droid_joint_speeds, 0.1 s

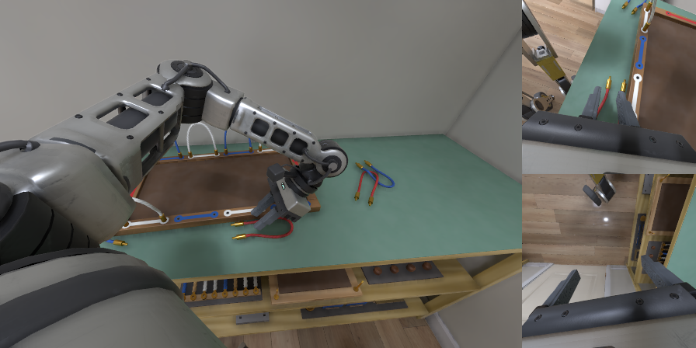R joints -2 134 6 132 -53 64 -109, 300 -290 1054, 0 0 -100, 56 83 0, 110. L joints 94 31 -114 99 -73 106 -156, 331 215 916, -49 45 -74, 68 73 0, 29. Torso joints 418. Base. Head 35 41. Camera 108 49 1299, 61 44 -66, 58 -81 0

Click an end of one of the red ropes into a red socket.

[0.00, 0.00, 0.00, 0.00, 0.00, 0.00, 0.00, 0.00, -0.04, 0.06, -0.03, 0.06, -0.06, -0.05, 0.01, 0.74, -0.001, 0.000, 0.000, 0.00, 0.00, 0.00]
